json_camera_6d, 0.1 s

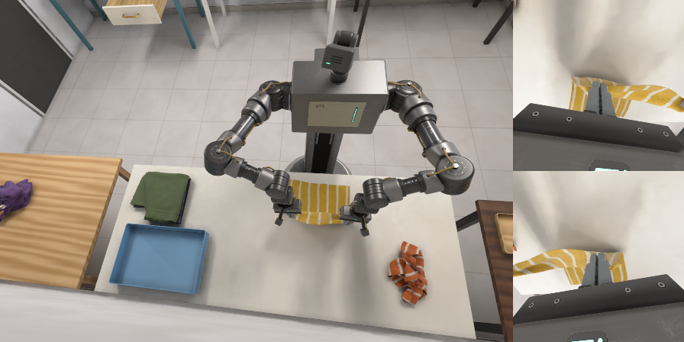R 154 193 1260, 27 50 82, -95 0 32, 2. L 383 218 1218, -6 48 87, -99 -14 0, 2. Base. Camera 2270, -12 -42 -90
{"right": {"position": [0.154, 0.193, 1.260], "rotation": [-0.156, 0.864, -0.478, -0.949, 0.004, 0.316], "gripper": 0.002}, "left": {"position": [0.383, 0.218, 1.218], "rotation": [-0.121, 0.865, -0.487, -0.991, -0.137, 0.004], "gripper": 0.002}, "base": [0.000, 0.000, 0.000]}

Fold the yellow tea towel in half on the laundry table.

{"right": {"position": [0.154, 0.187, 1.259], "rotation": [-0.156, 0.864, -0.479, -0.948, 0.005, 0.318], "gripper": 0.000}, "left": {"position": [0.384, 0.212, 1.217], "rotation": [-0.122, 0.861, -0.494, -0.990, -0.138, 0.005], "gripper": 0.000}, "base": [0.000, 0.000, 0.000]}
